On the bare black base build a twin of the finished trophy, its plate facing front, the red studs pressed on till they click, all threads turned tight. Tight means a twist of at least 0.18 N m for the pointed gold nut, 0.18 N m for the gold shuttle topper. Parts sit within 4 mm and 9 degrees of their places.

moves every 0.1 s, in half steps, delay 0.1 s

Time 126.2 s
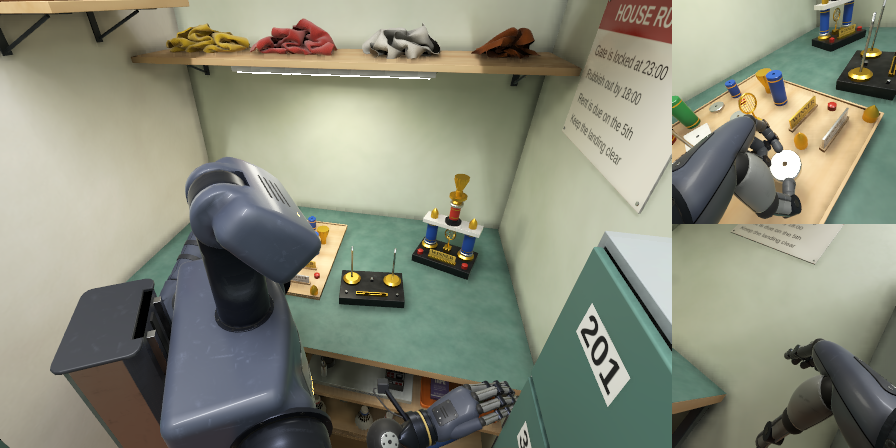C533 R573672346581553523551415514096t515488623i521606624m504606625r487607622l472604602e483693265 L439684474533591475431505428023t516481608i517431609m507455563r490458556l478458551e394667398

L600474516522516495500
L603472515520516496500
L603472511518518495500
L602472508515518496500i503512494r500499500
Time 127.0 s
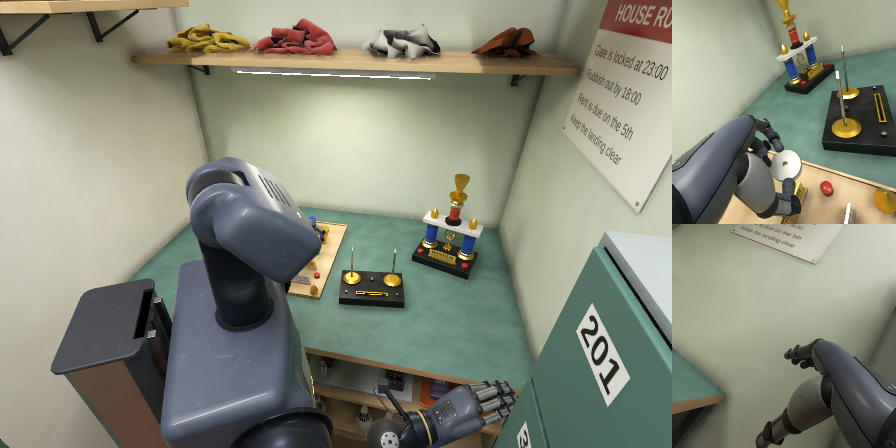C533 R573672346581553523551415514096t515488623i521606624m504606625r487607622l472604602e483693265 L483672479533594486415523452023t516481608i518431609m507455563r490457556l478458551e405670422

L603470489500518500500
L602470487497518503500
L600468483494518504500
L599468479491518505500
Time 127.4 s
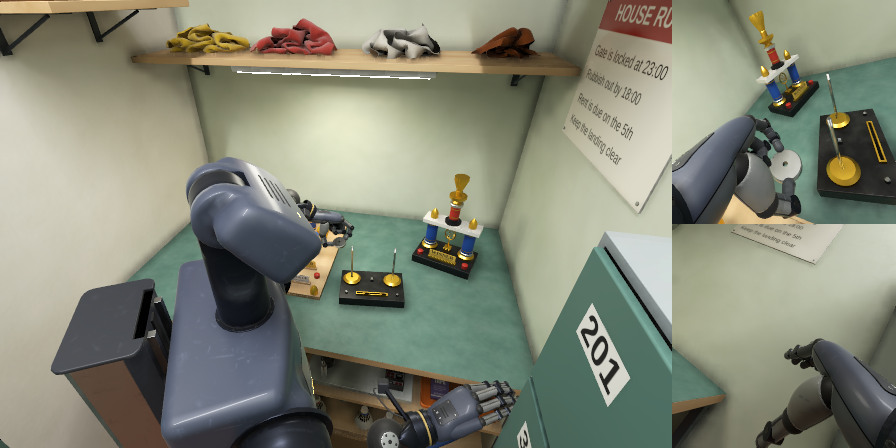C533 R573672346581553523551415514096t515488623i521606624m504606625r487607622l472604602e483693265 L506666476528594481409521464023t516481608i518431609m507455563r490457556l478458551e416665440

L601470475489520506500
L600470472486520507500
L597470469485518509500
L591470468483518508500
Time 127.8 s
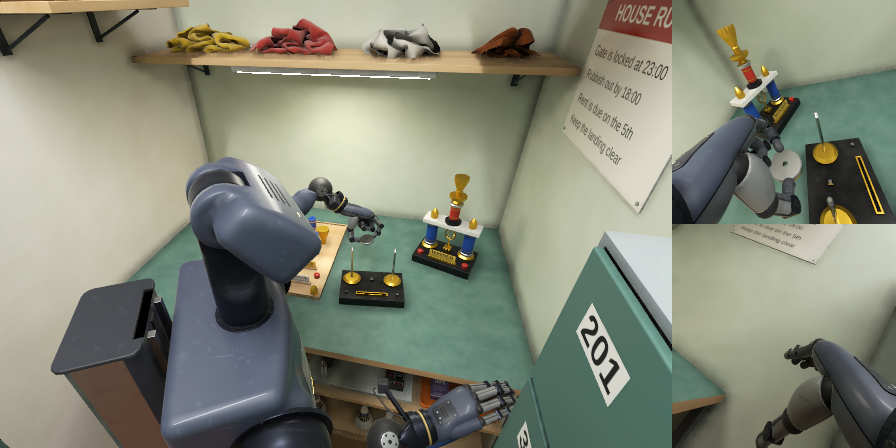C533 R573672346581553523551415514096t515488623i521606624m504606625r487607622l472604602e483693265 L527659470519593469403512477023t516481608i518431609m507455563r490457556l478458551e429651458

L570476475484514506500
L548484482489508504500
L526490490493504501500
L513494495496502500500
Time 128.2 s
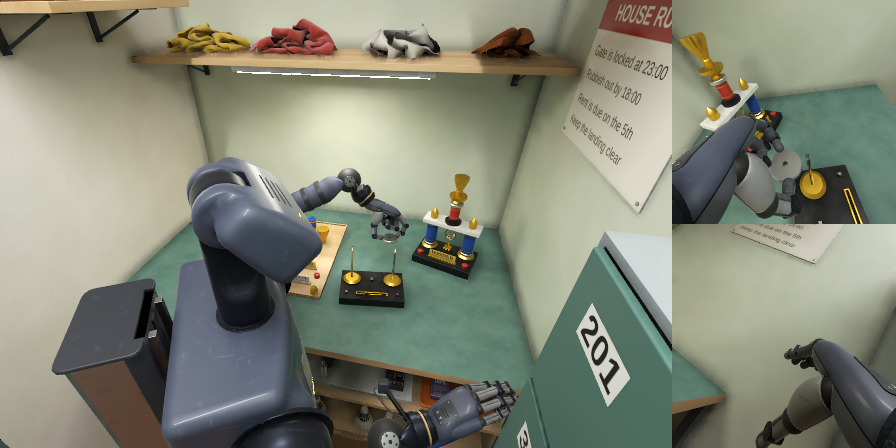C533 R574672346581553523552416514096t515488623i521606624m504606625r487607622l472604602e483693265 L540655465511591460401505485023t516481608i518431609m507455563r490457556l478458551e438639466

Lt501494498i501512494
hold
L501500498
hold
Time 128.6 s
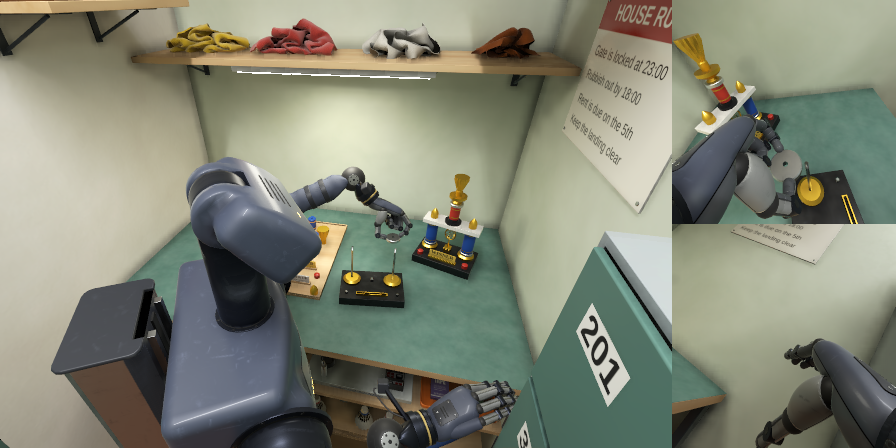C533 R573672346581553523552416514096t515488623i521606624m504606625r487607622l472604602e483693265 L541654464510590458401505486023t516481609i518431608m507455563r490457556l478458551e439639466

L501500498
L502502486
L504504471501500503500
L506508468500500504500
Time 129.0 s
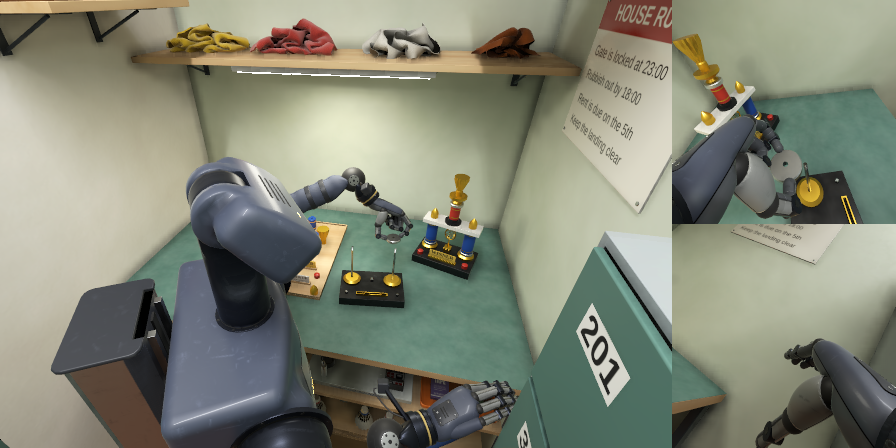C533 R573672346581553523551415514096t515488623i521606624m504606625r487607622l472604602e483693265 L542655462510590458401505486023t516481609i518431608m507455563r490457556l478458551e439639466

L506510472
L503512484499500502500
L501512494
L501512498
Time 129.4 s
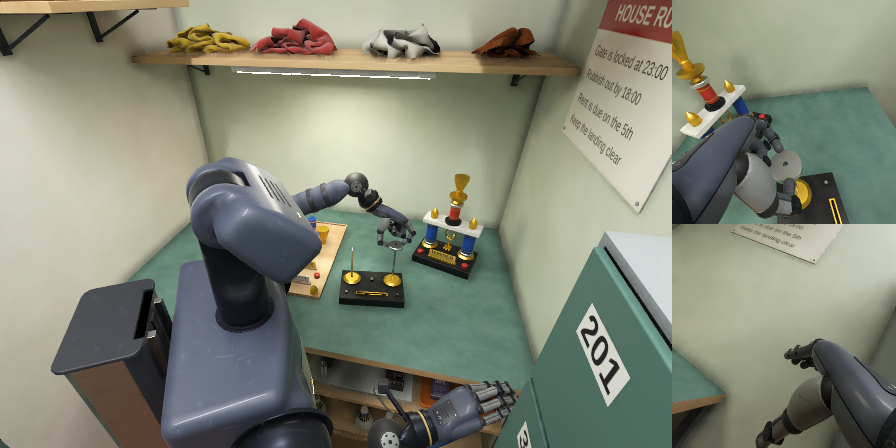C533 R573672346581553523552415514096t515488623i521606624m504606625r487607622l472604602e483693265 L543657457508590458401503486023t516481609i518431608m507455563r490457556l478458551e439639466

L500510500
L500506500
hold
hold
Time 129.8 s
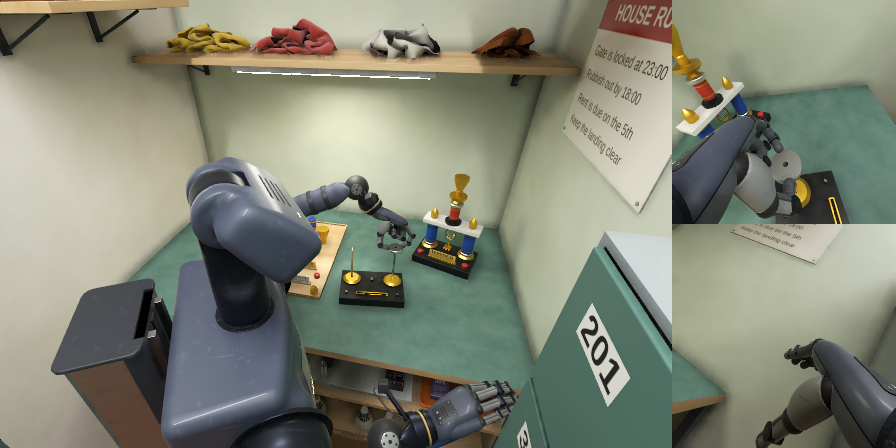C533 R573672346581553523552415514096t515488623i521606624m504606625r487607622l472604602e483693265 L543659457508590458401503486023t516481609i518431608m507455563r490457556l478458551e439640466

hold
L500526500
L500554500
L500576500
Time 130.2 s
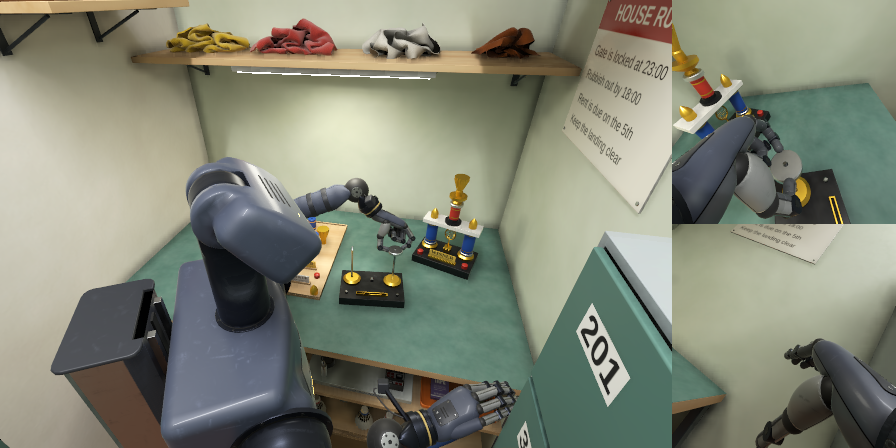C533 R573672346581553523552415514096t515488623i521606624m504606625r487607622l472604602e483693265 L543665457508590458401502486023t516481609i518431608m507455563r490457556l478458551e438643465

L500586500
L500584500
L500572500
L500550500
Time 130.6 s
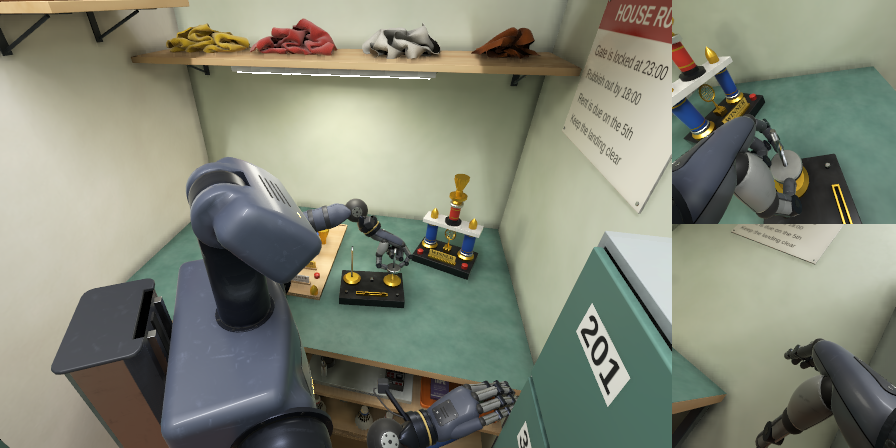C533 R573672346581553523552416514096t515488623i521606624m504606625r487607622l472604602e483693265 L543682457508590458401502486023t516481609i518431608m507455563r490457556l478458551e437651461

L498532499
L499522497
L501518498
hold
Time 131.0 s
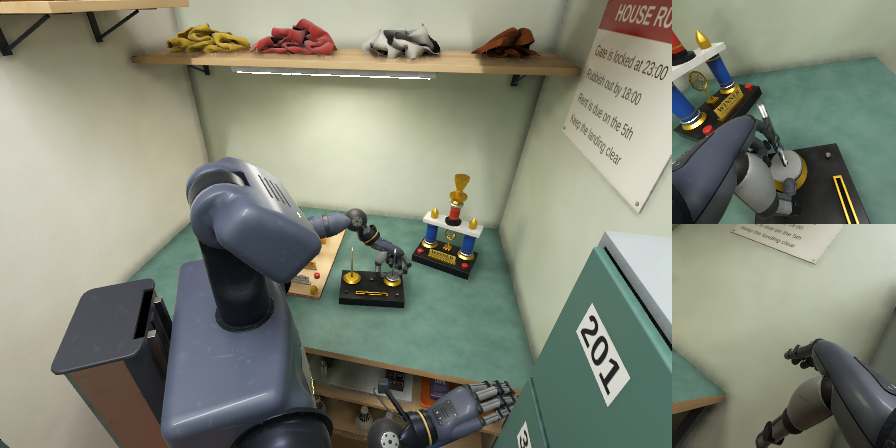C533 R573672346581553523551415514096t515488623i521606624m504606625r487607622l472604602e483693265 L543688457508590458401502486023t516482609i518431608m507455563r490457556l478458551e437653459

L500502500
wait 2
Lt500497499i501506498
Lt499500500i500501500
L500500500t500502500i500499500
Lt500503500i500497500
Lt498504500i499496500
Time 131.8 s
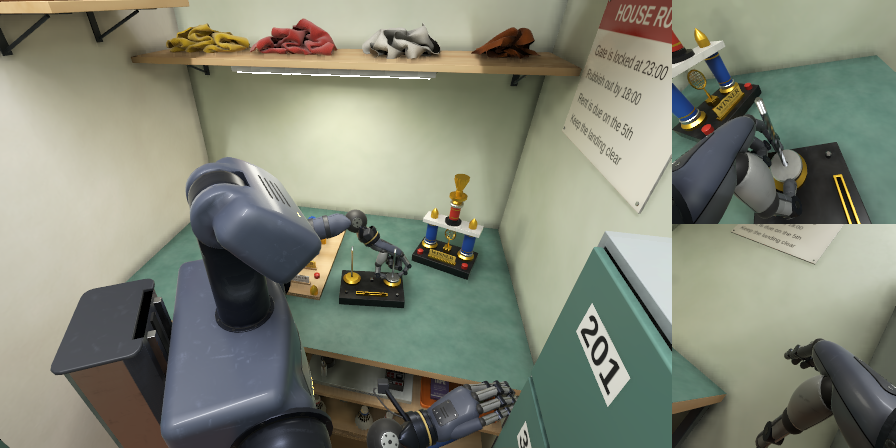C533 R573672346581553523551415514096t515488623i521606624m504606625r487607622l472604602e483693265 L543688457508590458401502486026t517483609i518430608m507455563r490457556l478458551e437653459

Lt499507503i499490501m500501503r500501502l500501501
Lt499502501i498492502m500501506r500502504l500502504
Lt500500499i499495501m500500506r500501503l500501503
Lt500498498m500500506r500501506l501501505
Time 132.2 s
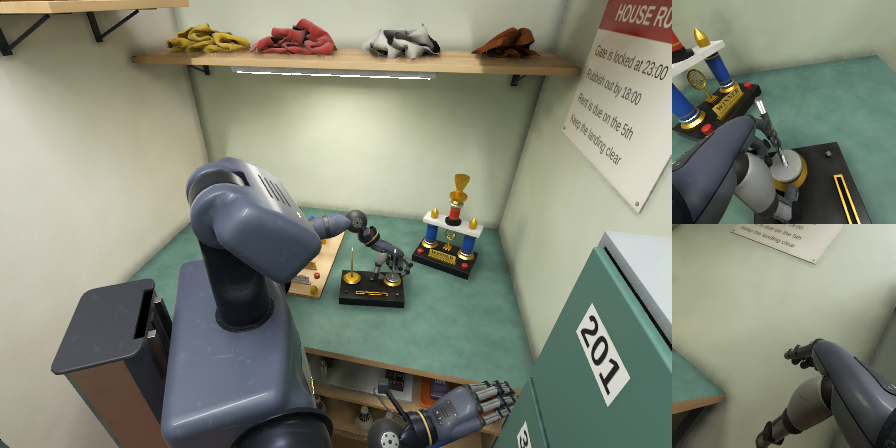C533 R573672346581553523551415514096t515488623i521606624m504606625r487607622l472604602e483693265 L543688457508590458401502486034t515487610i516421610m507456568r490459560l478460554e437653459

Lm500500505
Lr500501505l501501504
L500498500m500500502r500500502l500500502
Lr500500502
hold
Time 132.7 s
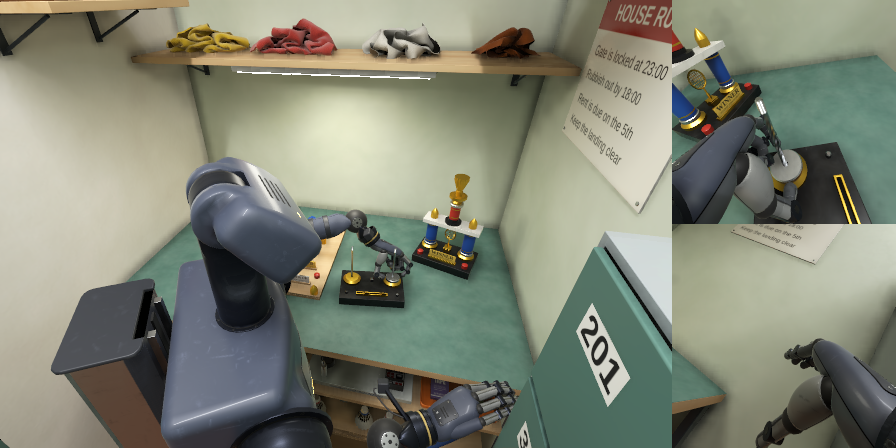C533 R573672346581553523551415514096t515488623i521606624m504606625r487607622l472604602e483693265 L543688457508590458401502486033t515487609i516420610m506456574r490460566l478461559e437653459

hold
L500498500
L497484501
L495462502
L482442512
L462432527500498500500
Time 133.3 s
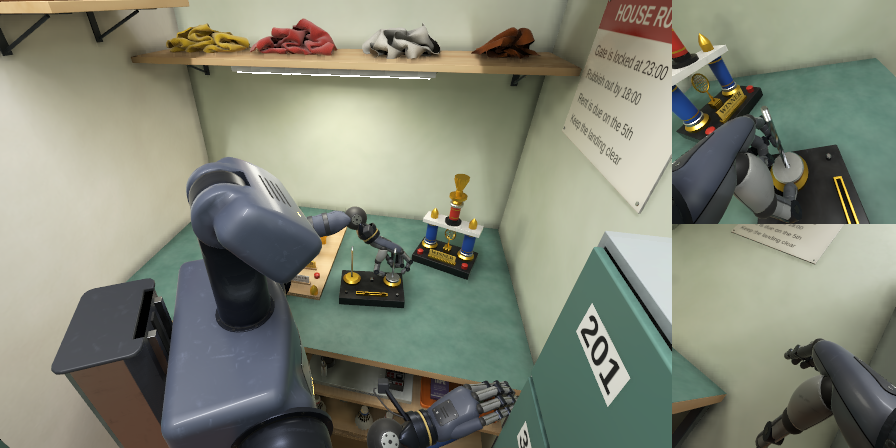C533 R573672346581553523552416514096t515488623i521606624m504606625r487607622l472604602e483693265 L542682458508590458401503486033t515487609i516420610m506456574r490460566l478461559e436650461

L440444541500496500500
L424468554499496502500
L414488560499496502500
L411496561499496502500
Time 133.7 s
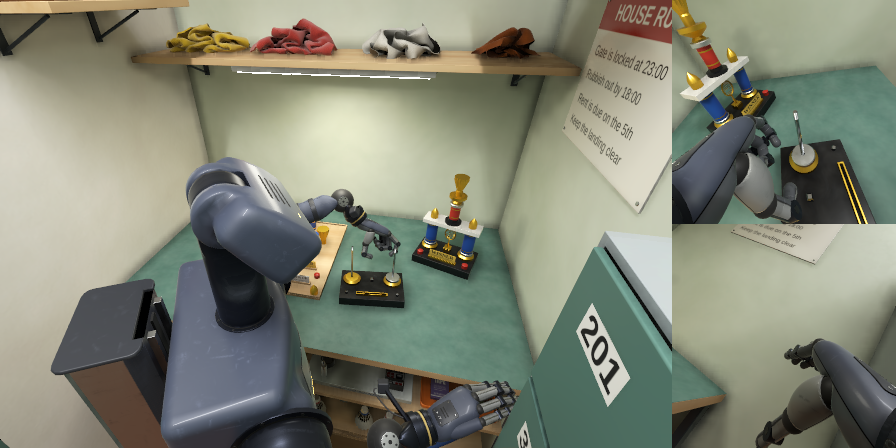C533 R573672346581553523551415514096t515488623i521606624m504606625r487607622l472604602e483693265 L528672468510591459402503483033t515486609i516420610m506456574r490460566l478461559e425648458

L411500561499496502500
L411500563499496502500
L411500563499496502500
L411500563498496504500
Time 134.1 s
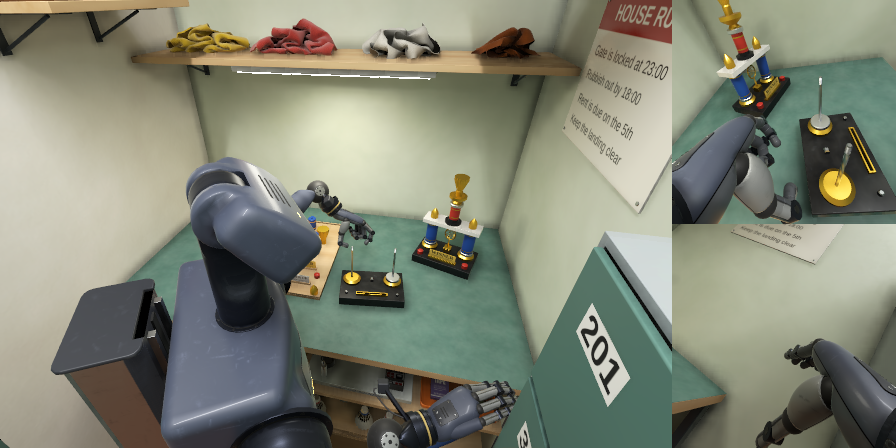C533 R573672346581553523551415514096t515488623i521606624m504606625r487607622l472604602e483693264 L509672481511590459402503479033t515486609i516420610m506456574r490460566l478461559e418652452

L411500561498496504500
L411500561499496502500e483490494
L411500563499496502500e484486497
L411500563499496502500e490484502
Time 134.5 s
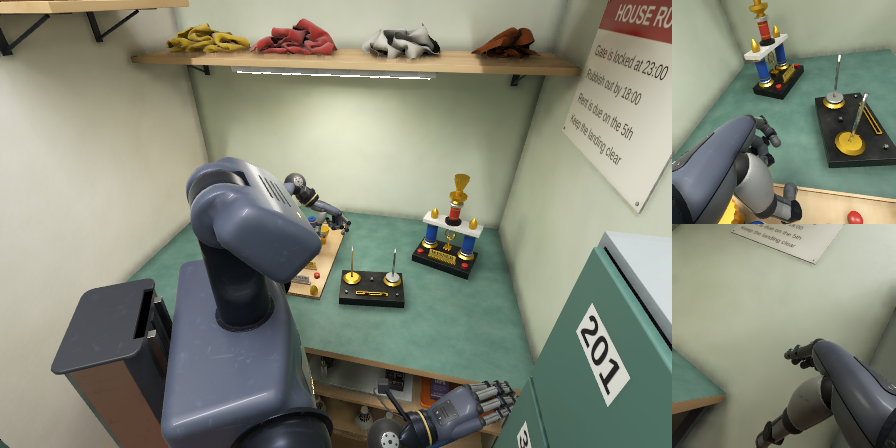C533 R573672346581553523551415514096t515488623i521606624m504606625r487607622l472604602e483693264 L490671494512590459403502475033t515486609i516420610m506456574r490460566l478461559e415651451

L411500563499496502500e495482506
L411500563499496502500e497476512
L411504561499496502500e501470518
L411508561499496502500
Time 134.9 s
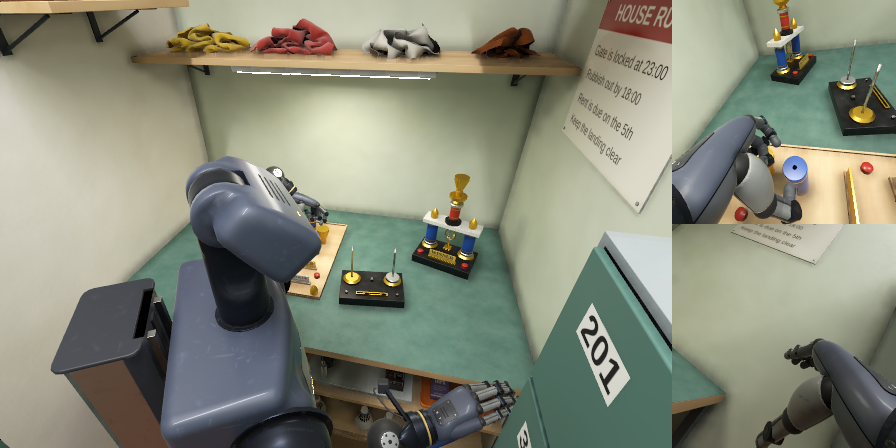C533 R573672346581553523552416514096t515488623i521606624m504606625r487607622l472604602e483693264 L471671508513590458404501472033t515486609i516420610m506456574r490460566l478461559e414646453

L418526556501496503500
L434552545501496503500
L456564531
L477556516
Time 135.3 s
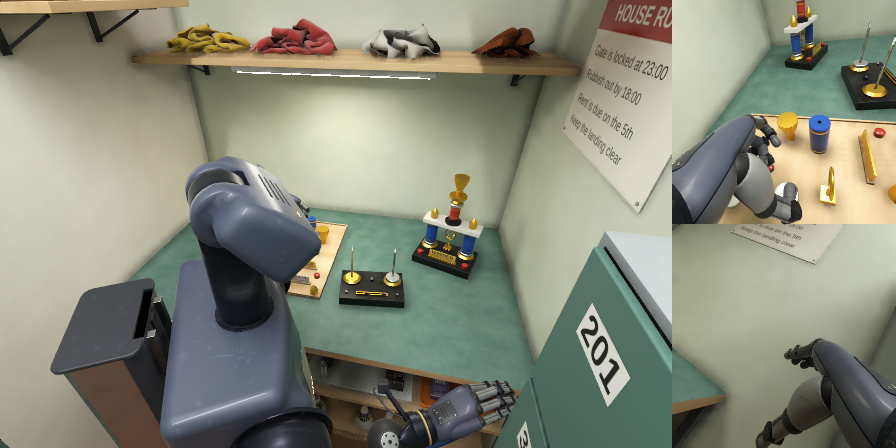C533 R573672346581553523551415514096t515488623i521606624m504606625r487607622l472604602e483693264 L455678519514590458405501469033t515486609i516420610m506456574r490460566l478461559e417641457

L491540505
L497522501
L500510500
hold
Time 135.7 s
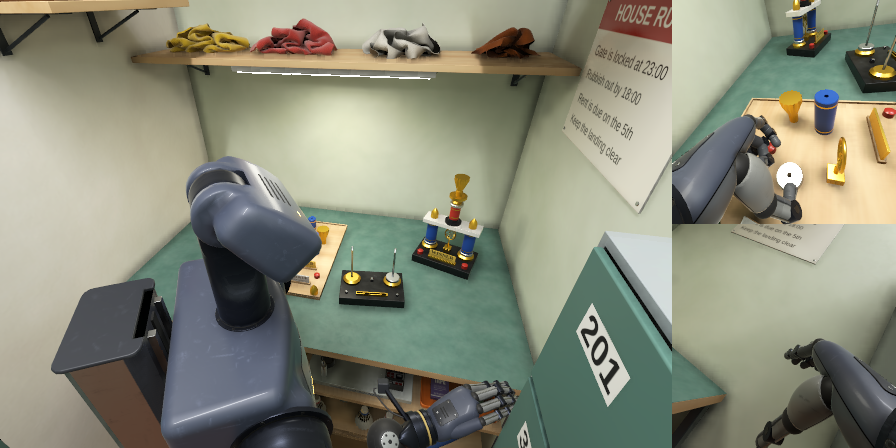C533 R573672346581553523552416514096t515488623i521606624m504606625r487607622l472604602e483693264 L453685520514590459405500469033t515486609i516420610m506456574r490460566l478461559e419642458

hold
hold
L499520497t500499499i500500499
L499538497
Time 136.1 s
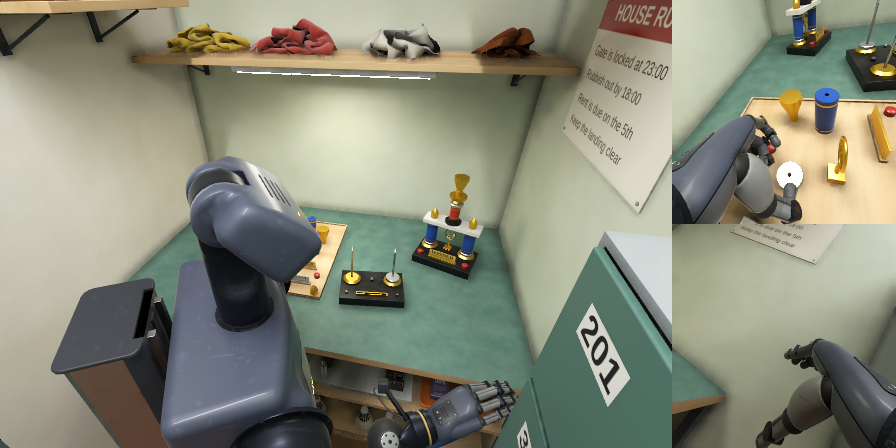C533 R573672346581553523551415514096t515488623i521606624m504606625r487607622l472604602e483693264 L453687520513590459405500469033t515486608i516420609m506456574r490460566l478461559e419643458

L501542498
L500536500
L500530500
L500522500
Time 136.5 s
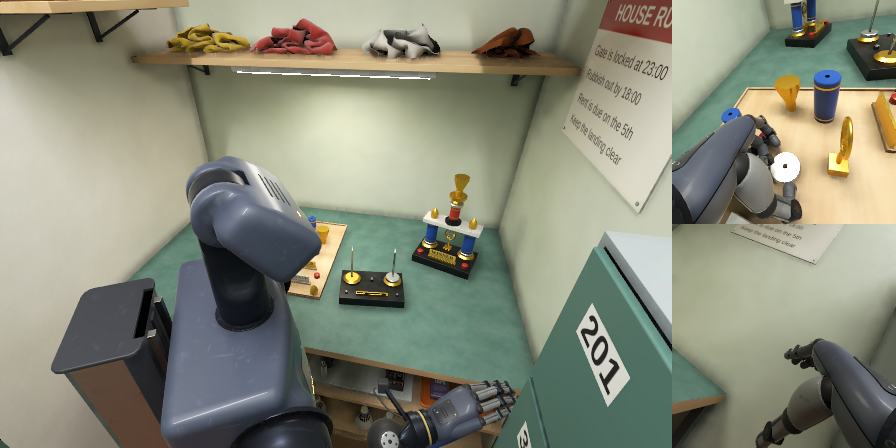C533 R573672346581553523551415514096t515488623i521606624m504606625r487607622l472604602e483693264 L453695520513590459405500469032t515486608i516420609m506456574r490460566l478461559e422645458

L500510500
hold
hold
Lt501495499i500505499
hold
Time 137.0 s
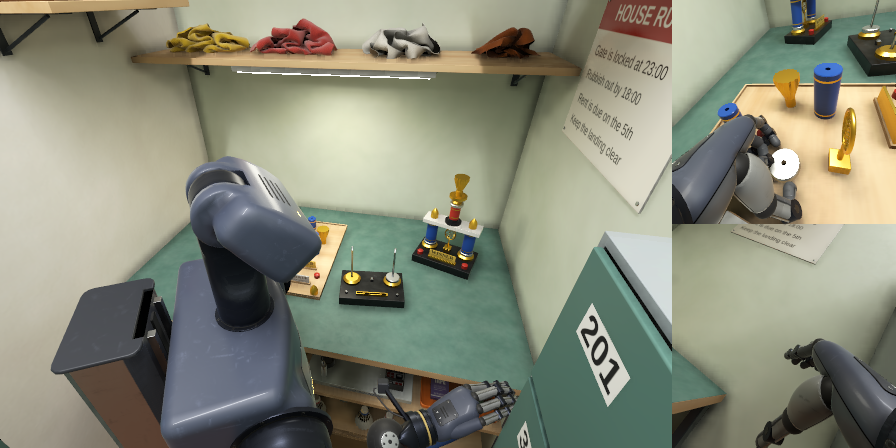C533 R573672346581553523551415514096t515488623i521606624m504606625r487607622l472604602e483693264 L453697520513590459405500469030t516484607i516422608m506456574r490460566l478461559e422645458

Lt501496499
Lt501496500i501505500
Li501505500
Lt500497500i500505500
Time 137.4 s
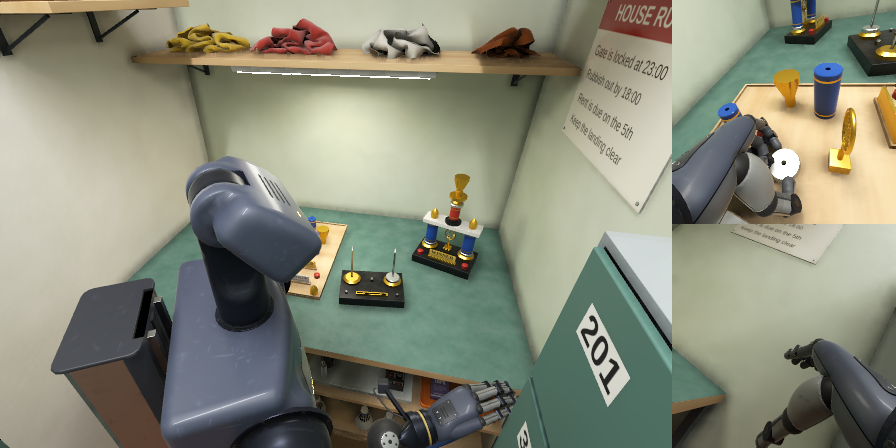C533 R573672346581553523551415514096t515488623i521606624m504606625r487607622l472604602e483693264 L453697520513590459405500469022t517479607i517428608m506456574r490460566l478461559e422645458

Lt499501499i500501499
Lt499498498i500504498m500500499r500500498l500500499
Lt500495498i501506498m500500497r500500497l501500497
Lt501493498i501506498
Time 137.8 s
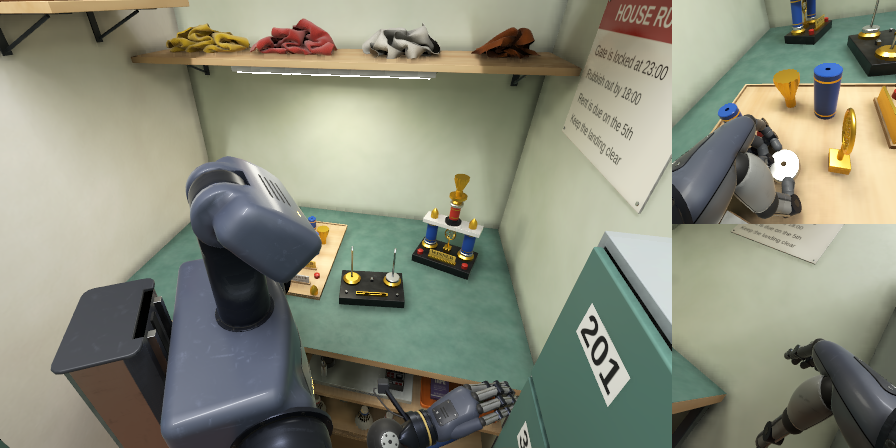C533 R573672346581553523551415514096t515488623i521606624m504606625r487607622l472604602e483693264 L453697520513590459405500469022t516480607i517429607m507456573r490460564l479461558e422645458

L500496500t500496499i501504499m500500497r500500497l501499497
L500490500t500499499i501503499m500500497r500500497
L500478500i500503499m500500497r500500497l500500498
L501464498m500500497r500500497l500500498
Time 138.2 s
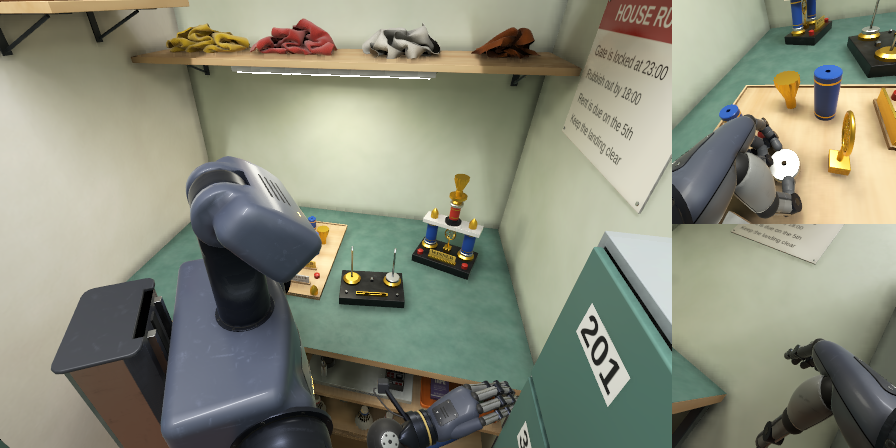C533 R573672346581553523551415514096t515488623i521606624m504606625r487607622l472604602e483693264 L453694520513590459405500469022t517480606i517428608m507456569r490460561l479460555e421645458

L501458498m500500497r500499498l500499498
L500462500
L500472500
L500482500
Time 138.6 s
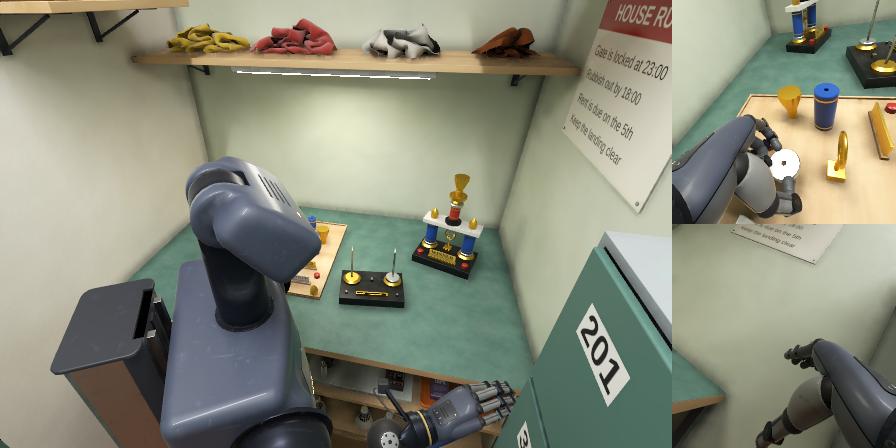C533 R573672346581553523551415514096t515488623i521606624m504606625r487607622l472604602e483693264 L453687520513590459405500469022t517480606i517428608m507456566r491459559l479459553e419643457

Le494492499
hold
L501500498
hold
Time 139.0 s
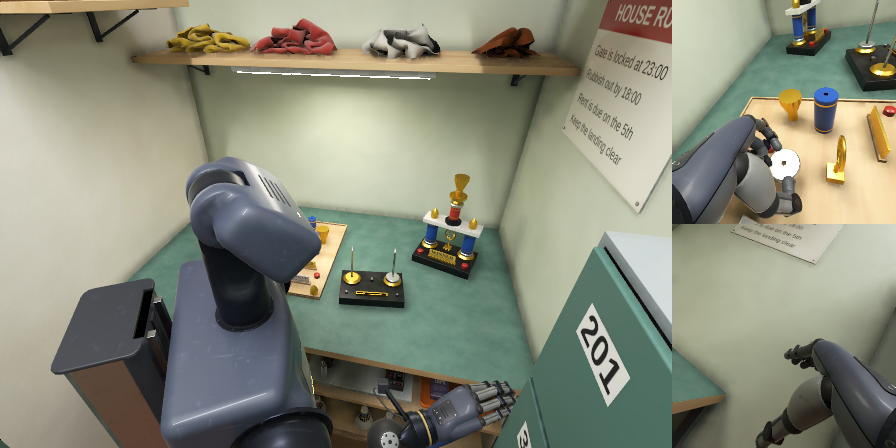C533 R573672346581553523551415514096t515488623i521606624m504606625r487607622l472604602e483693265 L453686520513590459405500469022t517480606i517428608m507456566r491459559l479459553e418642457

hold
R500498500 L500496500
R500490500e500490500 L500490500e500490500
R500480500e500478500 L500480500e500480500
R500472500e498468499 L500470500e500470500
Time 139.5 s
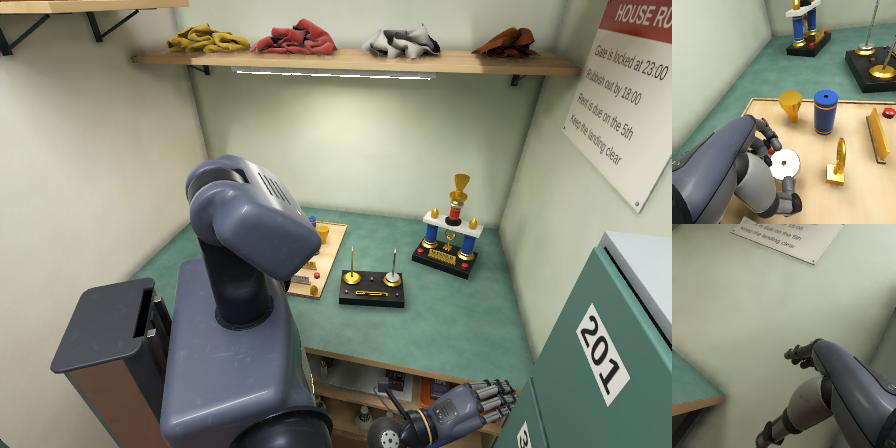C533 R573670346581553523551415514096t515488623i521606624m504606625r487607622l472604602e483691265 L453683520513590459405500469022t517480606i517428608m507456566r491459559l479459553e418640457

R501464498e500462500 L499462497e500464500
R501454498e500458500 L500454500e498458499
R500446500e503458503 L500448500e498456499
R500448500e503458503 L500448500e498456499
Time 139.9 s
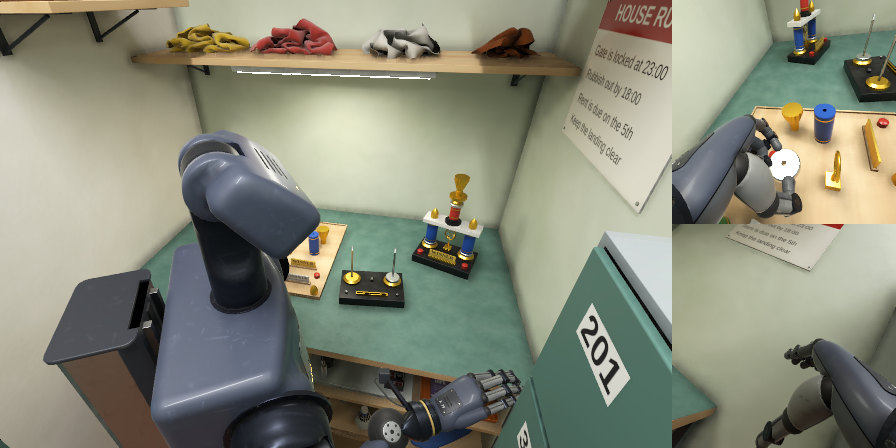C533 R574660346581553523552415514096t515488623i521606624m504606625r487607622l472604602e483682265 L453673520513590459405500469022t517480606i517428608m507456566r491459559l479459553e418631457

R500456500e500458500 L501454498e498458499
R500460500e500458500 L500458500e500458500
R500458500e500458500 L500458500e500458500
R500460500e499458497 L500460500e500458500
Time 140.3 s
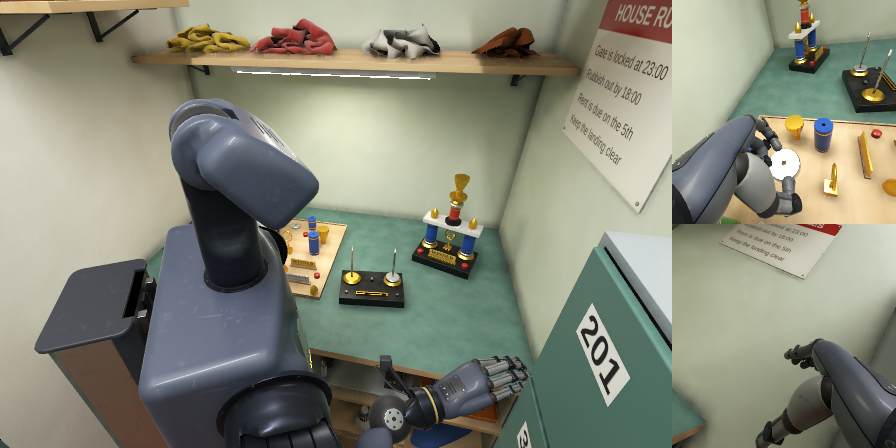C533 R573651346581554523552416514096t515488623i521606624m504606625r487607622l472604602e483673265 L453664520513590459405500469022t517480606i517428608m507456566r491459559l479459553e418622457

R501460498e498458499 L500460500e500458500
R501458498e500458500 L500458500e500460500
R500458500e500458500 L501458498e500460500
R498458499e500458500 L501458498e498458499
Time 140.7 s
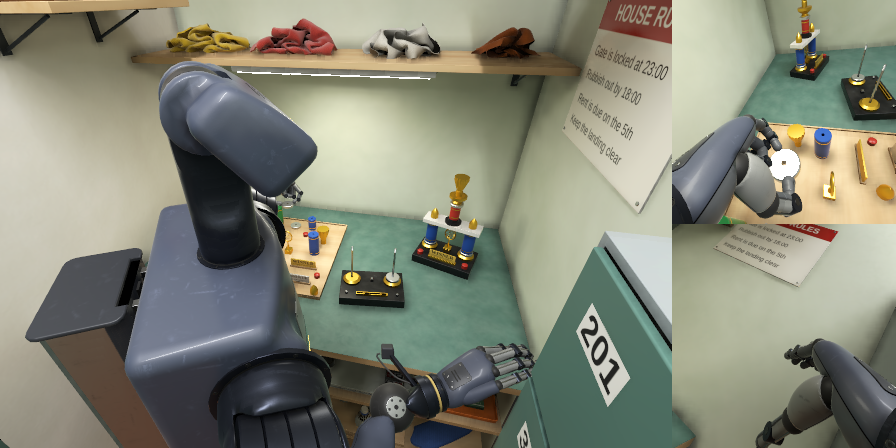C533 R574641346581553523551415514096t515488623i521606624m504606625r487607622l472604602e483664265 L453655520513590459405500469022t517480606i517428608m507456566r491459559l479459553e418613457

R498462499e498458499 L500460500e500460500
R500460500e500460500 L500460500e500460500
R500460500e502460501 L500458500e500460500
R500458500e500460500 L500458500e500460500
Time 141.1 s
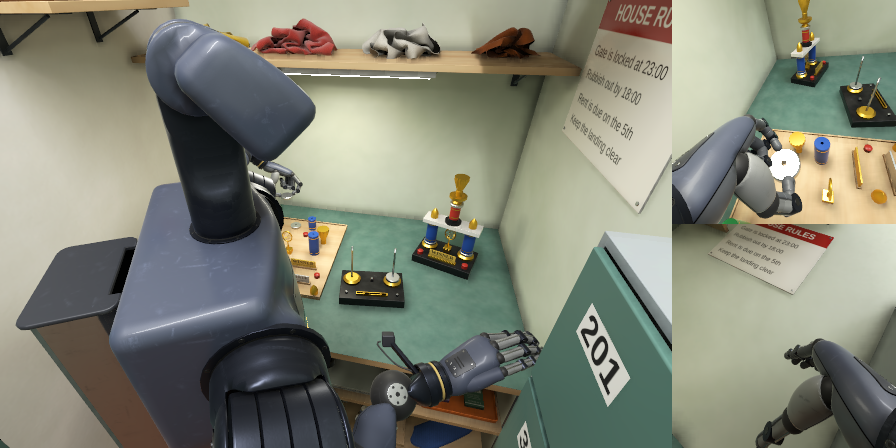C533 R573633346581554523552416514096t515488623i521606624m504606625r487607622l472604602e483655265 L453646520513590459405500469022t517480606i517428608m507456566r491459559l479459553e418604457

R500460500e500458500 L500460500e500460500
R501460498e500458500 L500460500e500458500
R501460498e500458500 L501460498e500460500
R500458500e500458500 L501458498e498460499
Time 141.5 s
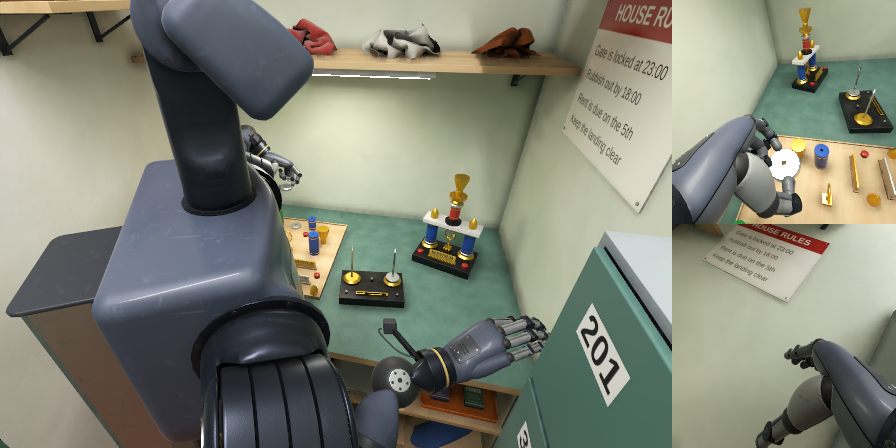C533 R573624346581553523552416514096t515488623i521606624m504606625r487607622l472604602e483646265 L453637520513590459405500469022t517480606i517428608m507456566r491459559l479459553e418595457

R500460500e500458500 L500458500e500458500
R500464500e498458499 L500462500e500460500
R500470500e497458497 L500470500t499499500r499499500e503462499
R500480500e497468497 L498480499e503472499
